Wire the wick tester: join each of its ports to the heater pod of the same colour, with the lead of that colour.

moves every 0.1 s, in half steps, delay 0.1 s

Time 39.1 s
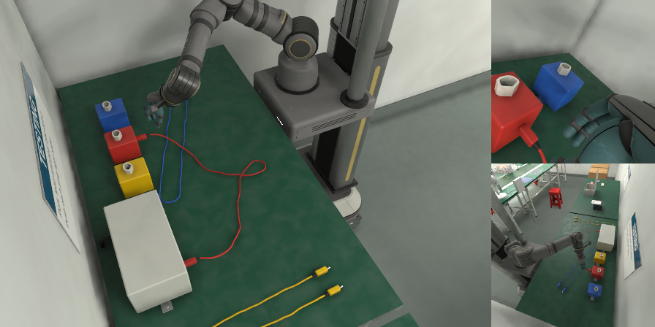C550 R437710469482597485434499575024t513521604i518558605m504558605e486654533

R499502534501428498500e520498602
R500500532500428500500e522506601
R500500532500428500500
R500500532500428500500
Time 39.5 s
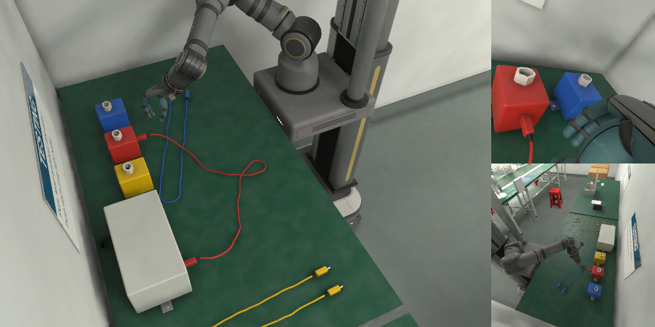C550 R437710474490597479409500542024t513521604i518558605m504558605e489653549

R500502532500428500500
R498502532500428500500
R498502532500428500500e524546576
R498500532502426501500e524540565
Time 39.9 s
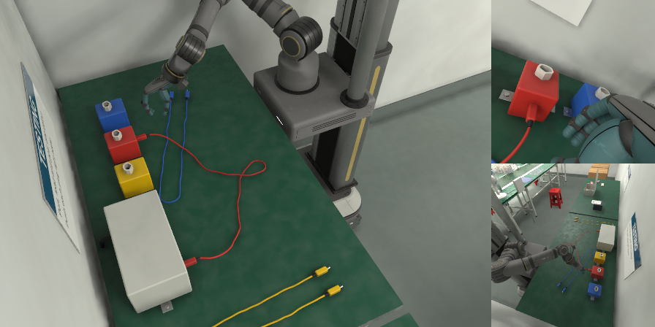C550 R437711479499597477400499503024t513521604i518558605m504558605e493656564

R498502532502426501500e526528553
R498500532502426501500e525516540
R499502530500428500500e518518531
R499502530500428500500e508526523
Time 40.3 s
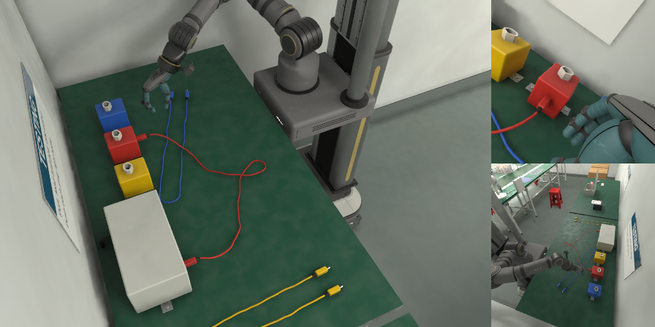C550 R438711484507598479406500467024t513521604i518558605m504558605e497661573

R499502530500428500500e498534516
R499502530502426501500e490536509
R500502528502426501500e485532500
R500502528501426503500e480524490
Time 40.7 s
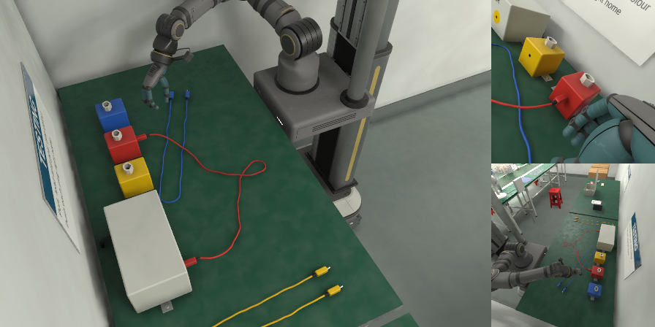C550 R438711489515598485430500429024t513521604i518558605m504558605e498666577

R500502528499426502500e477516482
R502502529500426500500e475508475
R502502529500426500500e472502467
R502502527500426500500e471496460
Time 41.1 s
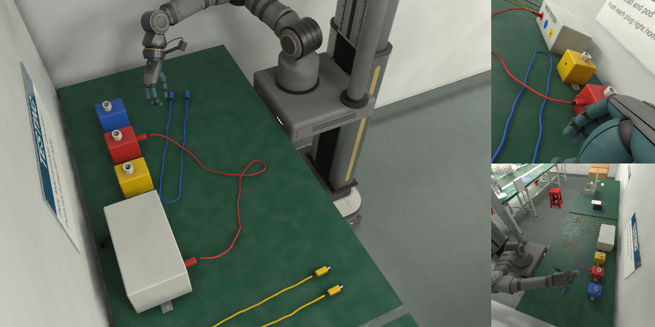C550 R438712494519598492464500407024t513521604i518558605m504558605e495669575

R502500527499426502500e470494456
R502500529499426502500e471488450
R502500529501428503500e470486445
R502500529501428503500e469490443
